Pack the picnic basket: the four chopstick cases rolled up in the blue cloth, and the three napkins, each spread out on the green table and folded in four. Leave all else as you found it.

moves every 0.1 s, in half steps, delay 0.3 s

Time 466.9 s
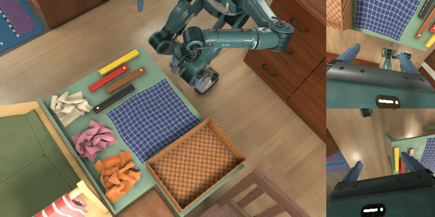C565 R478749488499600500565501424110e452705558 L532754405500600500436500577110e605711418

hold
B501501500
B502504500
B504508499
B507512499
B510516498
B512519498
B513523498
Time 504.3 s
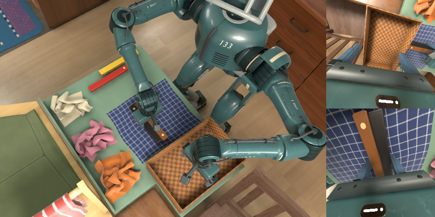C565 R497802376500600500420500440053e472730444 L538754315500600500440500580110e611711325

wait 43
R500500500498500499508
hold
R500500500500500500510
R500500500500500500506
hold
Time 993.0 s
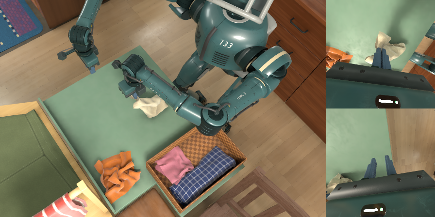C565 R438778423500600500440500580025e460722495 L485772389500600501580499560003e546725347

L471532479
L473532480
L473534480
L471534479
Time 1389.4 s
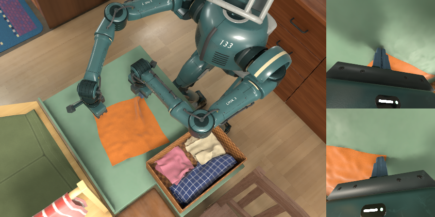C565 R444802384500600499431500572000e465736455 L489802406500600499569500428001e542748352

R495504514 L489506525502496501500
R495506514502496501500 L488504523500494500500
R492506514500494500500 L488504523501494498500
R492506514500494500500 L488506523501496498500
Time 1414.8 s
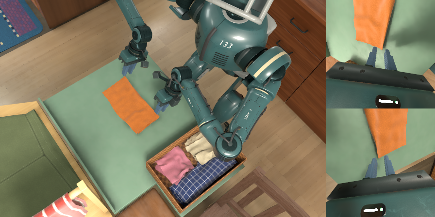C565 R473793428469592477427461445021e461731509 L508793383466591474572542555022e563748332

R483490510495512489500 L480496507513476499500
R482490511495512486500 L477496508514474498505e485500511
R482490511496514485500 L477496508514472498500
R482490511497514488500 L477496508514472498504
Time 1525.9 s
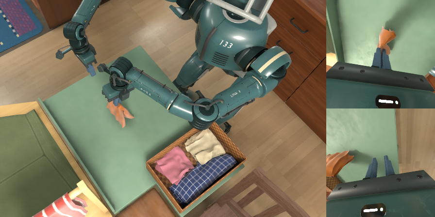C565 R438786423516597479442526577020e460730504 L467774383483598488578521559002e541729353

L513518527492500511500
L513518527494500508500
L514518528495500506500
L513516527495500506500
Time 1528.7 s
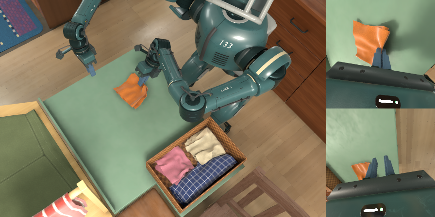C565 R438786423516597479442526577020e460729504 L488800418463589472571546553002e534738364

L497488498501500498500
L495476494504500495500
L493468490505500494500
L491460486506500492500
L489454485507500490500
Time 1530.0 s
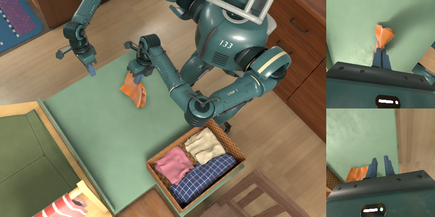C565 R438786423516597479442526577020e460729504 L485779409477596483577528558002e538731357

L504462464503500492500e516484482
L507464463502500494500e517490480
L510466460502500497500e518488479
L512466459502500497500e523486475
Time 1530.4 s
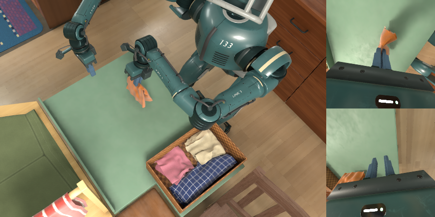C565 R438786423516597479442526577020e460729504 L485770402483598488578521559002e542727352

L512470459502500497500e522488477
L514470461502500497500e521490478
L516472457502500497500e525488476
L518474456502500497500e529478477
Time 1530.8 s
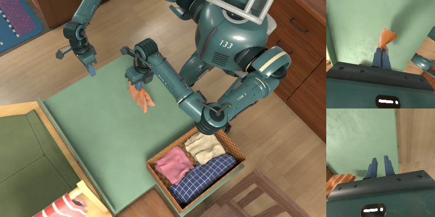C565 R438786423516597479442526577020e460729504 L488763393486599490579517559002e546725347

L518474456e535470476
L518476456501500496500e534476478
L519480454
L519482454
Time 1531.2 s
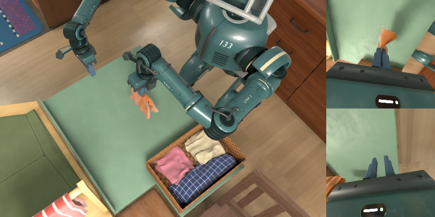C565 R438786423516597479442526577020e460729504 L492757384488599492579514559002e552722342

L520484455501500498500
L522488454e537488477
L522492449e544480478
L521494451e541488478
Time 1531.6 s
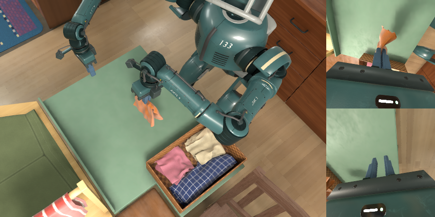C565 R438786423516597479442526577020e460729504 L495753376490599492579513559002e559718337

L523496452e538500478
L523498452
L524498451499500502500
L525498452
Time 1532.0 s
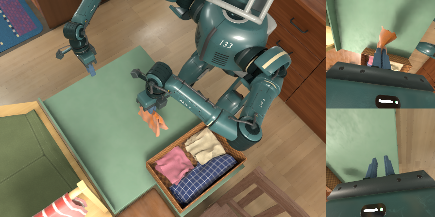C565 R438785423516597479442526577020e460729504 L501750364490599493580512559002e568716332

L525500452498500503500
L524500453
L524498453496500502500
L525498452496500502500
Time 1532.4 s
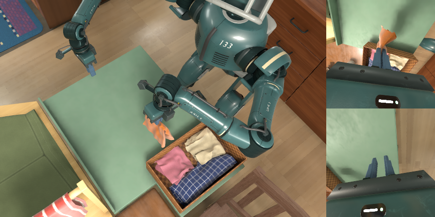C565 R438785423516597479442526577020e460729504 L506750354489599492579513559002e576718328

L524500451498500503500
L523500452498500503500e541504488
L523500452496500505500e542500491
L523500452496500505500
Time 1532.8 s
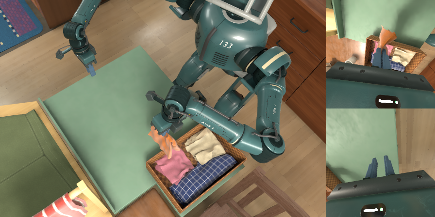C565 R438785423516597479442526577020e460729504 L512750343487599490579517559002e585720324

L524502451496500505500
L522504449495500506500
L521510451493500510500
L520514453492498511500
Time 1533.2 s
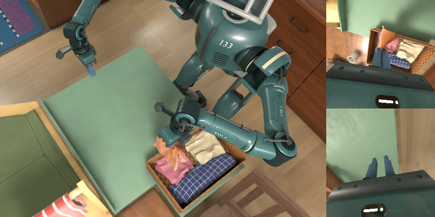C565 R438786423516597479442526577020e460729504 L517750333484598488579520558002e593721322

L517516460493500510500
L515514466494500508500
L511510475494500505500
L506506485496500505500
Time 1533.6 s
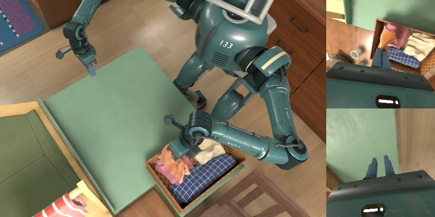C565 R438785423516597479442526577020e460729504 L522752323477596483576529558002e603724321

L503502492
hold
hold
hold
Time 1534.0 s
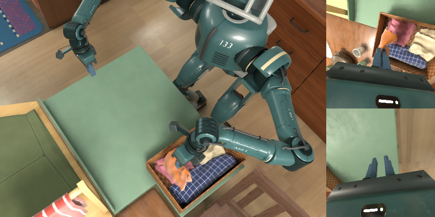C565 R438786423516597479442526577020e460729504 L524754318473594480575534557002e609727320

hold
L498504499499500502500
L497508498
L498514493498500503500
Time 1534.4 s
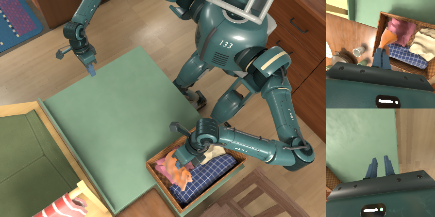C565 R438786423516597479442526577020e460729504 L524754318473594480575534556002e609727320

L495518489496500505500
L492522487496500505500
L489524487495500506500
L486524485495500506500
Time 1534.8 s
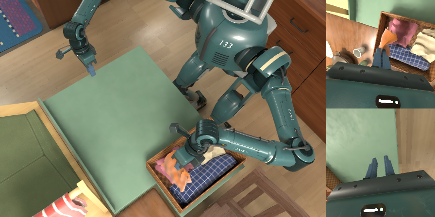C565 R438786423516597479442526577020e460729504 L523756317471593478575536556002e610728320

L485522484495500506500
L482520484495500506500
L484520488495500506500
L497518498495500506500
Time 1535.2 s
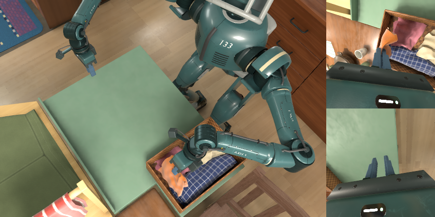C565 R438785423516597479442526577020e460729504 L521761314467591476573541555002e611730320

L511516508496500505500
L518512516498500503500
L522510521
L522510521
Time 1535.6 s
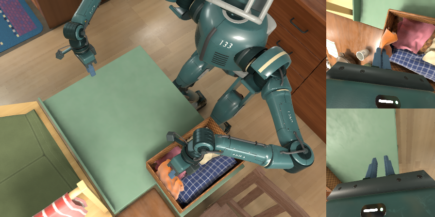C565 R438786423516597479442526577020e460729504 L519766312463589472571546553002e611732320

L521512518e520500503
L520516517e518500503
L519518519e518502503
L519518519e518506503
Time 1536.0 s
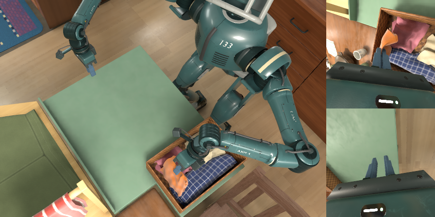C565 R438785423516597479442526577020e460729504 L523768316462588472571547553002e616734320

L519518519e518506503
L519520519e515506503
L517520517e515504503
L517520515501500498500
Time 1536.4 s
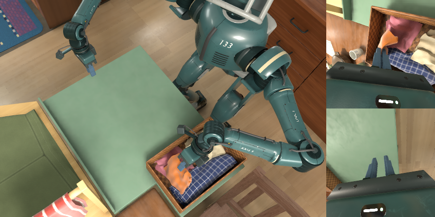C565 R438786423516597479442526577020e460729504 L527772320462588472571547553002e620734321

L515522516502500497500
L515524516504500495500
L514524515504500495500
L515524513504500495500
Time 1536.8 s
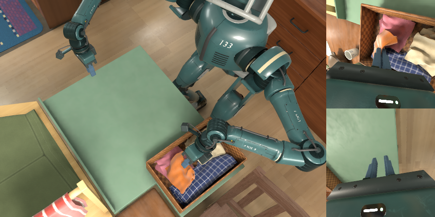C565 R438786423516597479442526577020e460729504 L531776324463589472571546553002e623735322

L513524512502500497500
L513524512504500495500
L512526514504500495500
L511526513504500495500
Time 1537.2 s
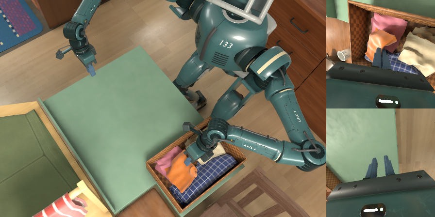C565 R438786423516597479442526577020e460729504 L534782327466591474572542554002e625737322

L511526513504500495500
L510526510505500494500
L507522508504500495500
L504514505502500497500
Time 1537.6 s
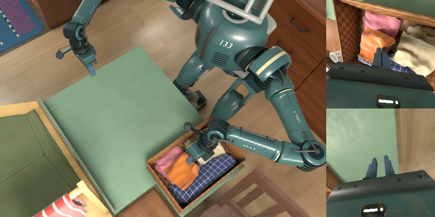C565 R438786423516597479442526577020e460729504 L536787330469592477574538556002e625738322

L503510502
L502506501501500498500
hold
hold
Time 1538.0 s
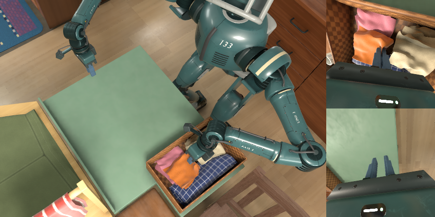C565 R438786423516597479442526577020e460729504 L538791331472594479575535556002e625739322

hold
L500498500500500500510
L500498500500500500504
L502500501500500500509
L503500502
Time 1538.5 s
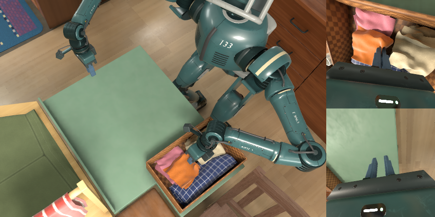C565 R438786423516597479442526577020e460729504 L538792331473594479575534557002e625739322

L503498502501500498509
L502494501
L502494501501500498500
hold
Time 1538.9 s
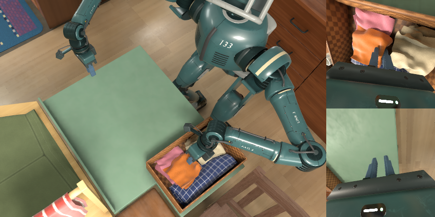C565 R438786423516597479442526577020e460729504 L538792332473594479575534557017e625739322

hold
hold
L500496500
L503490502501500498500
L505482504502500497500
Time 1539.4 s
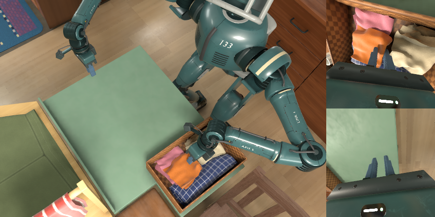C565 R438786423516597479442526577020e460729504 L539791332474594480575533557017e625739322

L506476505504500495500
L508470506505500494500
L510468507506500492500
L507466508507500490500
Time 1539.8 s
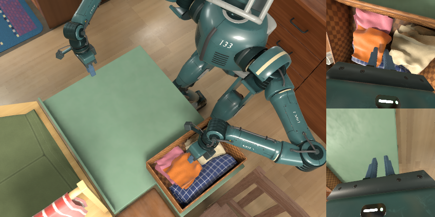C565 R438786423516597479442526577020e460729504 L539788332476595481576531557017e625738322

L506464509508500489500
L501464508508500489500
L498466509508500489500e475478497
L493468510507500490500e474482495
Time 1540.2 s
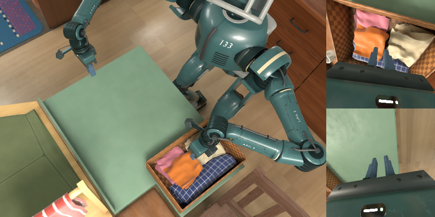C565 R438786423516597479442526577020e460729504 L541781334482597486578523559017e624736322

L488468513506500492500e468482496
L485472517506500492500e464488496
L483474520505500494500e462488497
L479478522505500494500
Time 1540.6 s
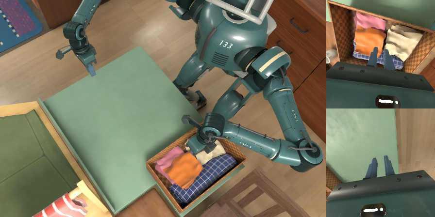C565 R438785423516597479442526577020e460729504 L540773336489599492579514560017e618733321

L477482521504500495500
L479484519502500497500
L481488516502500497500
L486492509
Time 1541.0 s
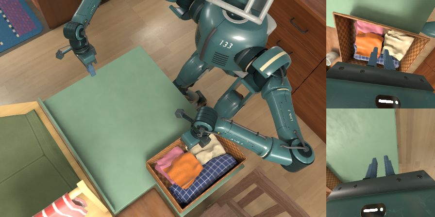C565 R438786423515597479442526577020e460729504 L536768341494600496580508560017e610730320

L491496506
L496498505
hold
L500500500
